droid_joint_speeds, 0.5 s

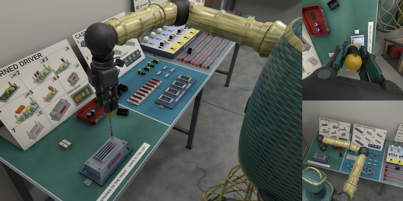R joints 92 13 96 103 -87 -95 24, 615 175 218, 0 0 -100, -92 40 1, 31. Torso joints 633. Base. Camera 197 647 726, 37 -69 -62, -87 -49 3

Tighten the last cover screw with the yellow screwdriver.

[-0.02, -0.01, 0.02, 0.00, -0.03, -0.03, -1.93, 0.77, 0.000, 0.000, 0.000, 0.000]
